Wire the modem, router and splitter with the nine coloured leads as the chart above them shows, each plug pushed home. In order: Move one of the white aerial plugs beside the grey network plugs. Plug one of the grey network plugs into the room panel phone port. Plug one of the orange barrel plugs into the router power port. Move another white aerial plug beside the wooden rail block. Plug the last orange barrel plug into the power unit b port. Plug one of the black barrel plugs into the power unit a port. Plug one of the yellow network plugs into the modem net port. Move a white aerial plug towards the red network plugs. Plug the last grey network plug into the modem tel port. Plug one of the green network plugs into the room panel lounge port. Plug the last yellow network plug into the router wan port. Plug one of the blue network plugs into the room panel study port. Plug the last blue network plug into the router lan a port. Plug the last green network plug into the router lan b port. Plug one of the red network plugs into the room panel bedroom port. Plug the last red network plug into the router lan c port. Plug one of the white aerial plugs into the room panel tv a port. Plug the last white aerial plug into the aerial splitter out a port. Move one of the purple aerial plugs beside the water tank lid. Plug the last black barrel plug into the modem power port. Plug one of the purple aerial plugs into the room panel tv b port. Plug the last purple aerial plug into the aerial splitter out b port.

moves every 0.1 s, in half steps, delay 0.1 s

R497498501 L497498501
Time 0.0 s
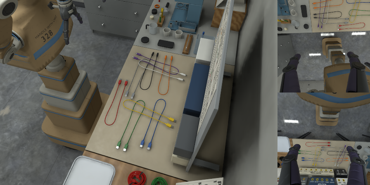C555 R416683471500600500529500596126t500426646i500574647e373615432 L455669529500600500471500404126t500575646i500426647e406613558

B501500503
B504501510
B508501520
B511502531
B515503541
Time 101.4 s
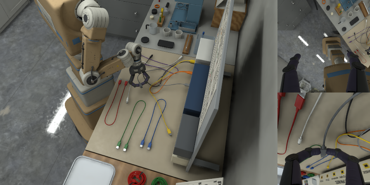C555 R491774458516593467591500542010t500486629i500512630e427730441 L445653613500600500557500418126t500575646i500426647e393597592

R514476553497430498500t500515490i500476482
R531476564495434497500
R546472570496440495500t500517490i500474482
R559468576498444492500
R565464577498452492500
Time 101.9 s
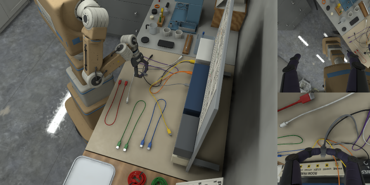C555 R498767474535591479550501587009t500486629i500512630e433731441 L445653613500600500557500418126t500575646i500426647e393597592

R578462576498460492500
R589460569500468493500
R600460554500482496500
R609460541502496501500
R615460526501510505500
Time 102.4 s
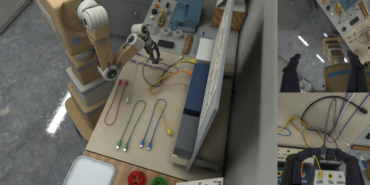C555 R521758493545589491519500598009t500486629i500512630e452735457 L445653613500600500557500418126t500575646i500426647e393597592

R615464511502520508500i500474480
R619468500504524509500
R614476497505522508500
R595490490504510505500
R571504487502498501500
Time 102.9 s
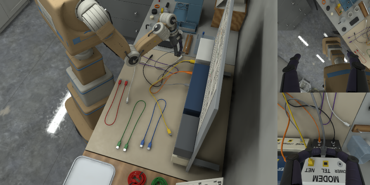C555 R553750497536592487533501595009t500486629i500512630e481726473 L445653613500600500557500418126t500575646i500426647e393597592

R540506489501494498500
R516502493501496498500
Rt500515490i500475482
Rt500512493i500480486
Rt500508496i500485491
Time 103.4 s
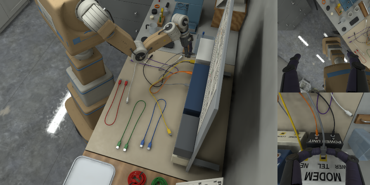C555 R564751495535593489530500595009t500486629i500512630e488721473 L445652613500600500557500418126t500575646i500426647e392597592

Rt500507496i500486492
hold
Rt500508496
R496498500
hold
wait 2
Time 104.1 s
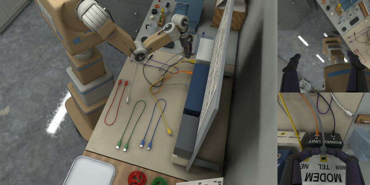C555 R564752495535593489530500595009t500486630i500512630e488722473 L445652613500600500557500418126t500575646i500426647e392597592

R500496500502500497500
R504498500503498495500
R507498500
R508496498
R509494496
R510496495
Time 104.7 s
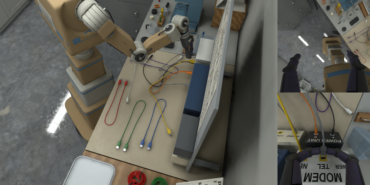C555 R566752495537592490530498596009t500486630i500512630e488721472 L445652613500600500557500418126t500575646i500426647e392597592

R509496496
R507496497i500485490
R507496497t500510494i500483488
R507496497t500512493i500480486
R505496496t500514492i500478485
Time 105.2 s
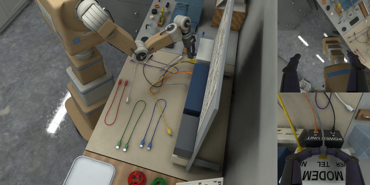C555 R568752494537592490529498596009t500486629i500512630e490720472 L445652613500600500557500418126t500575646i500426647e393597592

R505496496t500515490i500476482
R508496495t500517489i500474480
R512496496
R516496493
R517496492
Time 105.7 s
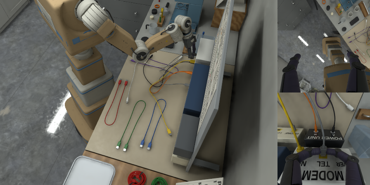C555 R569752494537592490529498596009t500486629i500512630e491719472 L444653613500600500557500418126t500575646i500426647e393597592

R513496494
R516496493
hold
hold
hold
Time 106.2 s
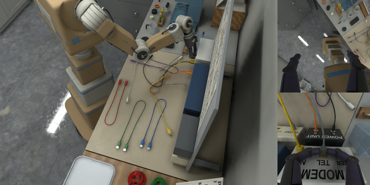C555 R570752493537592490529499596009t500486629i500512630e492718472 L444653614500600500557500418126t500575646i500426647e393597592

R505496496
R498496499500500500500t500513492i500479487
Rt500505497i500492496
R497498498t500499500i500501500
Rt500497500i500503500
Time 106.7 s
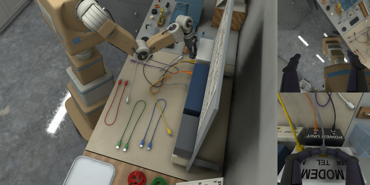C555 R570752493537592490529499596009t500486629i500512630e492719472 L445653613500600500557500418126t500575646i500426647e393597592

R498496499t500495500i500505500
Rt500494501i500506500
Rt500497500
hold
R495494501
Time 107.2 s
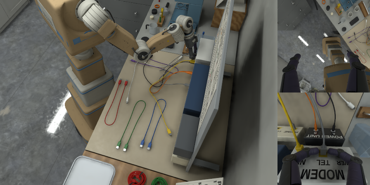C555 R571752493537592490529499596021t500480630i500518630e492719472 L445652613500600500557500418126t500575646i500426647e393597592

R489484503498500499500t500500501
R482470503498502499500t500498501i500502500
R468458502498508499500
R455452496498514496500
R437468464496514491500
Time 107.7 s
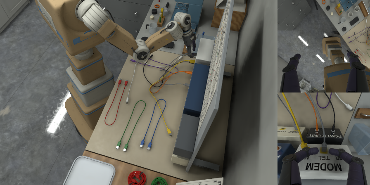C555 R567746493537592488532499595025t500479630i500521630e490720473 L445652613500600500557500418126t500575646i500426647e392597592

R423486430493512484500
R420502409491506480500e417550436
R423510404489504479500
R426516403490506482500
R426516403492510486500
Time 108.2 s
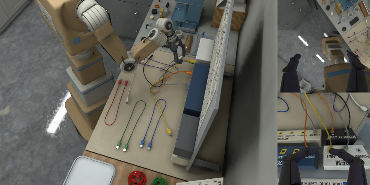C555 R549743476550584480539499592026t500478630i500521630e472731460 L445652613500600500557500418126t500575646i500426647e392597592

R426514403494514491500
R426514403494520494500
R426514403497526498500
R426512406499530502500e421492475
R428512407502534504500e428496496
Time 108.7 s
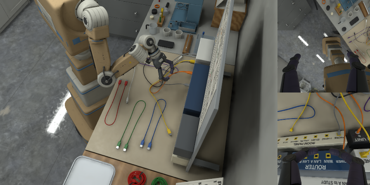C555 R530748449553579468552499585026t500478630i500521630e446732441 L445652613500600500557500418126t500575646i500426647e393597592

R428512407505536508500e437496504
R430512411506538509500e451498515
R429510410508542510500
R431510413508542510500
R431512413511544509500
